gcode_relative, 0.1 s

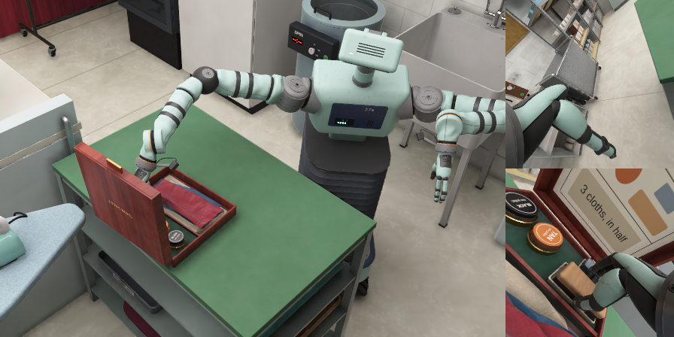R 526 -686 860, 0 -1 -100, 85 -53 0, 36, tips 13 13 105, 18 61 105, 3 61 106. L 440 226 937, -1 0 -100, -100 0 1, 81, tips 13 11 103, 18 -89 104, 3 -90 105. Base. Camera 1702 -297 2100, -74 -3 -67, -7 100 4

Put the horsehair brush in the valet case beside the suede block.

T1 G91 G1 X-0.1 Y-0.1 Z4.3 A0.0 B0.0 C0.0 S40.2
T1 M100 (thumb) 0.0 -1.0 0.0
T1 M100 (index) 0.0 0.9 0.0
T2 G91 G1 X0.0 Y0.0 Z0.0 A0.0 B0.0 C0.0 S80.2
